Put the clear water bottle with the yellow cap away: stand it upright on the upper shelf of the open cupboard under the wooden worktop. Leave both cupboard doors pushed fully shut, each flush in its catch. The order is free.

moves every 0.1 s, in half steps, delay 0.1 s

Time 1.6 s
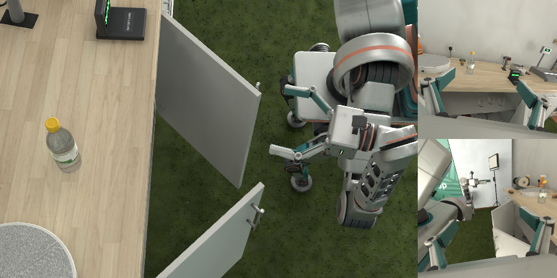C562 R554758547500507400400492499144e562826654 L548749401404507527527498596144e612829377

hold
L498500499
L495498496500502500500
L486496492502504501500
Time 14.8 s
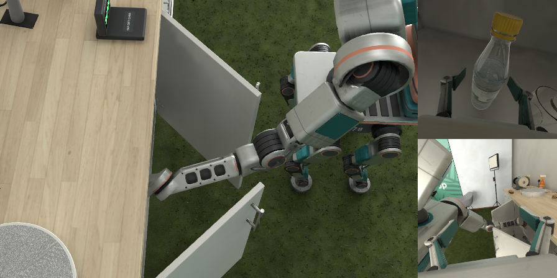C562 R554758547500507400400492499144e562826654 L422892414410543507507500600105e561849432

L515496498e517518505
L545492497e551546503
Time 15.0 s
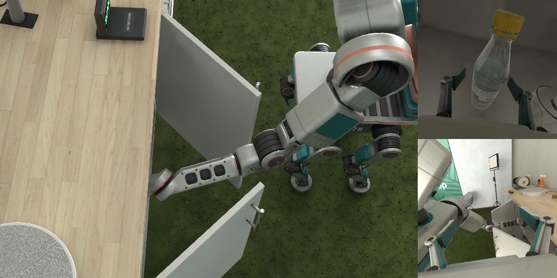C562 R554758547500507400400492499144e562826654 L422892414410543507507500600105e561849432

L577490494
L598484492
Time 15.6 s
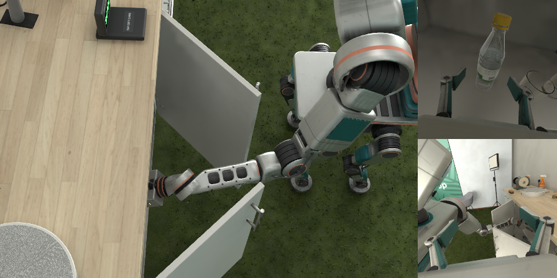C562 R554758547500507400400492499144e562826654 L440889412410543506507500600105e580863431

hold
hold
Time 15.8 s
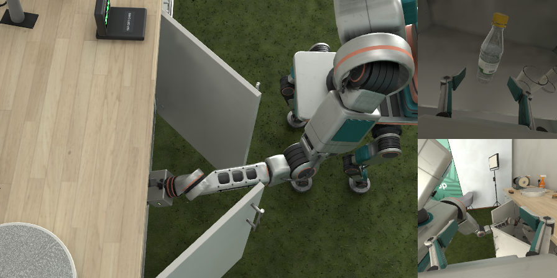C562 R554758547500507400400492499144e562826654 L446888412410543506507500600105e586866430

hold
hold
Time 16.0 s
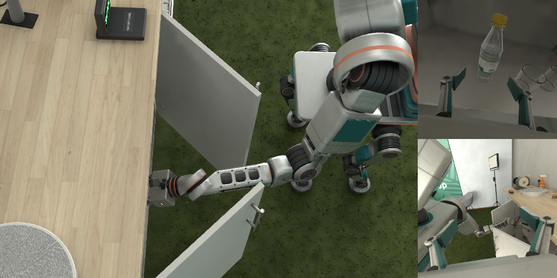C562 R554758547500507400400492499144e562826654 L447888412410543507507500600105e587866429

L528512517500502500478e529518515
L560526535502502501460e561532525
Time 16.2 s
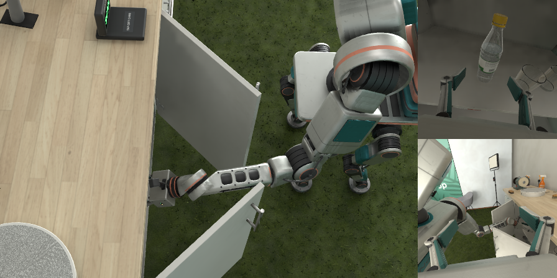C562 R554758547500507400400492499144e562826654 L448888412410543507507500600105e588866430

L594540556504504501460
L610544565505504504460
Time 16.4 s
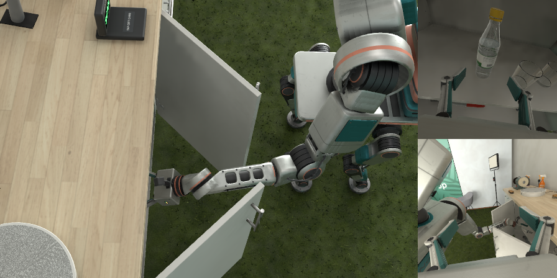C562 R554758547500507400400492499144e562826654 L454891416410543508508499600088e595870432

L620546568507506504460
L625544569508506502460
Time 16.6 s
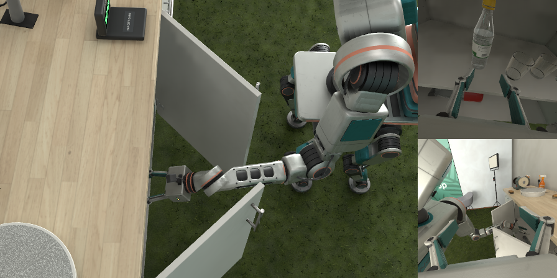C562 R554758547500507400400492499144e562826654 L464895422410542510509497600051e605873435

L630538567508508502462
L633530563506510500470e636510520
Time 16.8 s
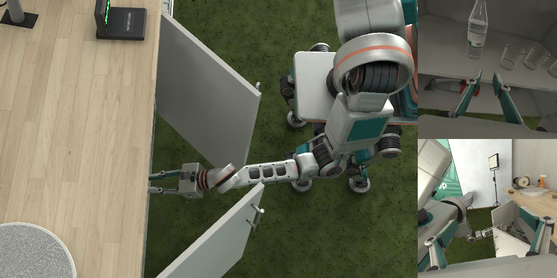C562 R554758547500507400400492499144e562826654 L474898427410542512511495599013e615875437

L637522558506512500500e637500510
L640512555506514500500e639488498
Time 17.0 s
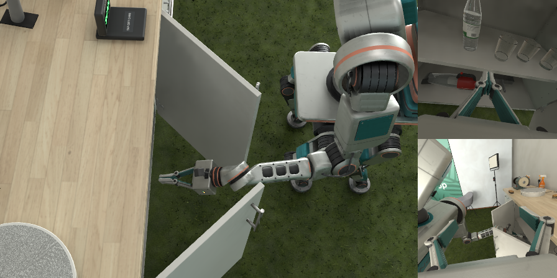C562 R554758547500507400400492499144e562826654 L482900431410541514513494599000e621876438

L644504550507516498500e640476486
L645494544507518498500e639464475
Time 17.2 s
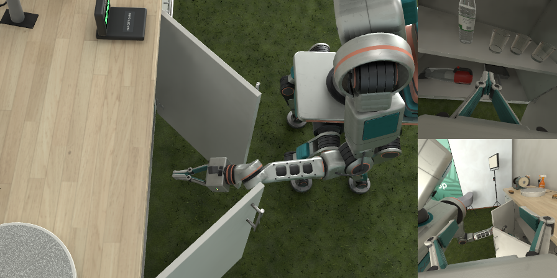C562 R554758547500507400400492499144e562826654 L493901435411541518516493598000e632875439

L647486540505520497500e638454466
L647482538505520497500e636444464
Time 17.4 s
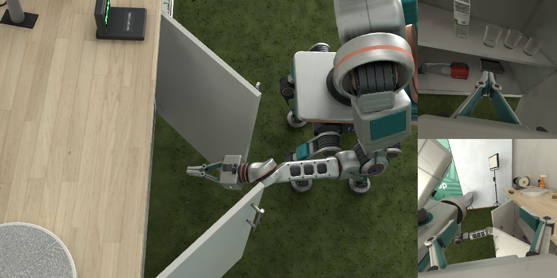C562 R554758547500507400400492499144e562826654 L508900439412542524522491597000e649871437

L646480536505520497500e632432463
L646478536505520497500e628422464
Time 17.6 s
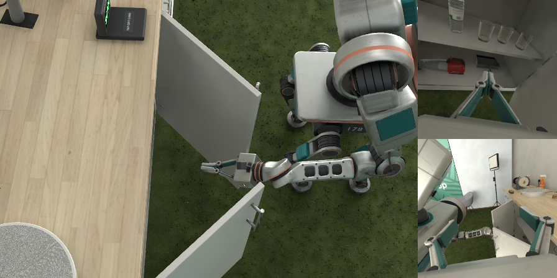C562 R554758547500507400400492499144e562826654 L517899441414542527526490596000e654869435

L646478536505520497500e624412464
L648480536505522497500e620404469
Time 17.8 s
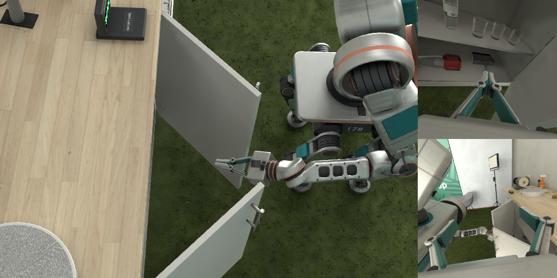C562 R554758547500507400400492499144e562826654 L532897445416543534531488594000e670860432

L646480536505520497500
L646480536505520497500
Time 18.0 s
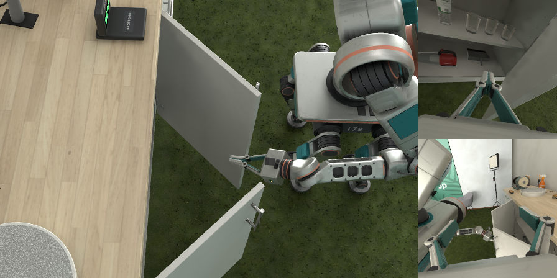C562 R554758547500507400400492499144e562826654 L540896447418543537535487593000e675856430

L645480540506520495500
L639482544504520495500
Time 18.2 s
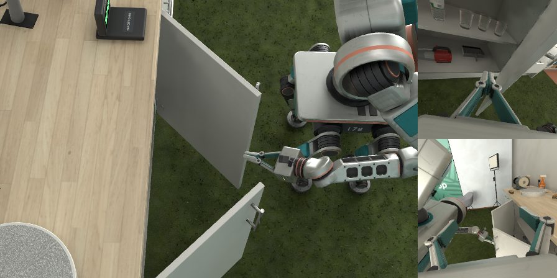C562 R554758547500507400400492499144e562826654 L555894450421544543541485590000e688843429

L617484563504518495500
L586490580504516495500
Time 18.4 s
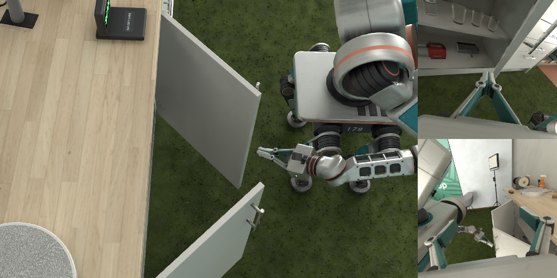C562 R554758547500507400400492499144e562826654 L563893453423544546544484588000e692839429

L540498596504510493500e523482528
L499504600504506493500e496524534
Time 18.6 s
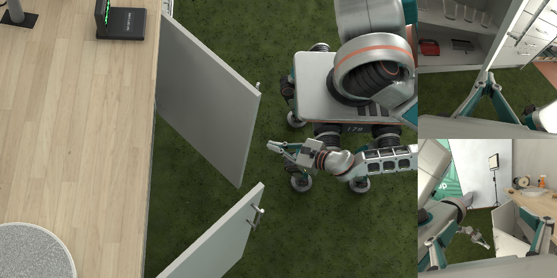C562 R554758547500507400400492499144e562826654 L570892460426545550547483586000e697832430

L468508599e477556547
L451510594502500494500e464572556
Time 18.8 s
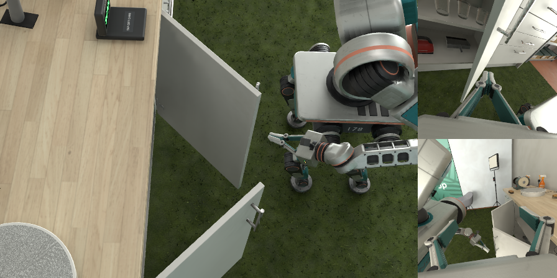C562 R554758547500507400400492499144e562826654 L570892468427546551548481586000e697833433

L440510582502500494500e457580560
L434510566500498494500e447580557
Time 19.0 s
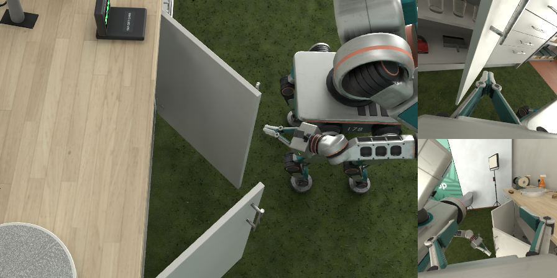C562 R554758547500507400400492499144e562826654 L566893475428547551548480585000e695838438

L432508530e443572531
L433506494e441562501
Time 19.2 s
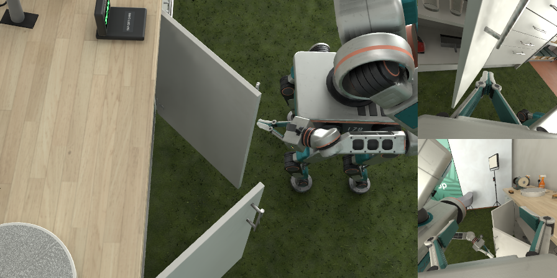C562 R554758547500507400400492499144e562826654 L559894481428548551547479586000e689848444

L432502463e439554475
L429500445498500499500
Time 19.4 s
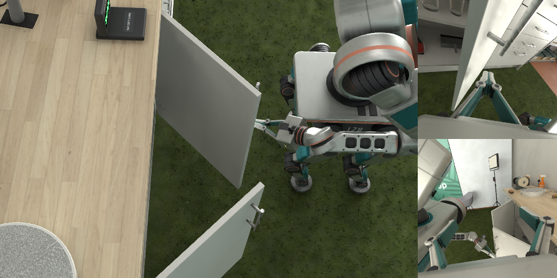C562 R554758547500507400400492499144e562826654 L555895480429548551547479586000e687850444

L422500434496498501500
L415500428494496500500
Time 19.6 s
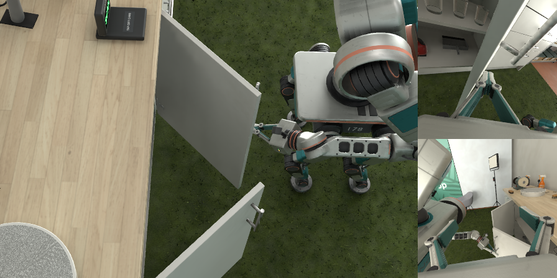C562 R554758547500507400400492499144e562826654 L548895474429549551547479586000e679856439

L406500424491496502500
L402498424491496502500
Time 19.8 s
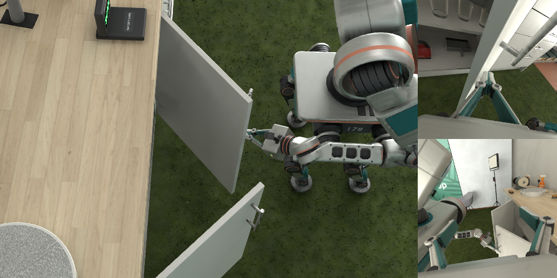C562 R554758547500507400400492499144e562826654 L543895470428549549546481587000e676858438

L399498428491496502500
L396498431489494501500
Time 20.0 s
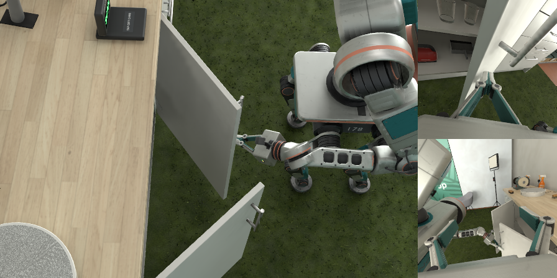C562 R554758547500507400400492499144e562826654 L535895464428550548546483587000e669861434

L392500434489494501500e397536469
L391498440489494501500
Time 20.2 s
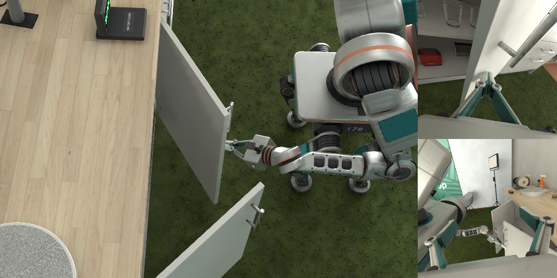C562 R554758547500507400400492499144e562826654 L524895457427551545544486589000e657866428

L387500445492494500500
L385498451492496500500
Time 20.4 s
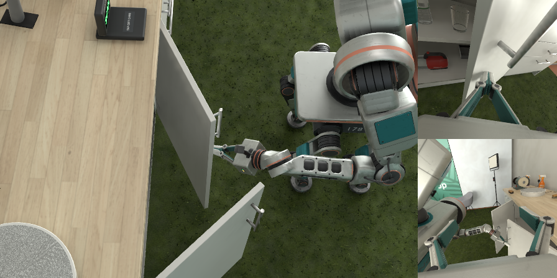C562 R554758547500507400400492499144e562826654 L516895453426552543543488589000e648868426

L384498456492496500500
L382498460489496501500e386512484
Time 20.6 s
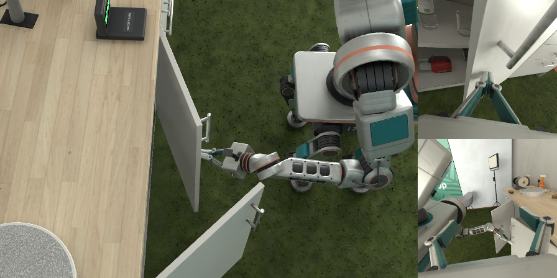C562 R554758547500507400400492499144e562826654 L509895450426553541543490590000e643869425

L385498465489496501500e388510491
L388498470491496502500
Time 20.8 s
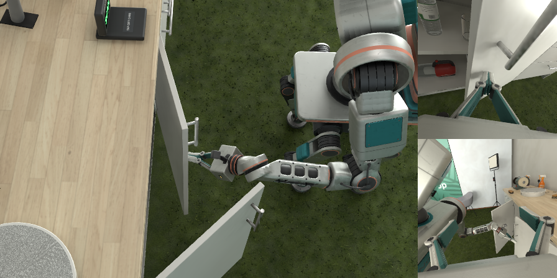C562 R554758547500507400400492499144e562826654 L497895446425554539542493591000e629871423

L392500476492496500500
L397500481492496500500
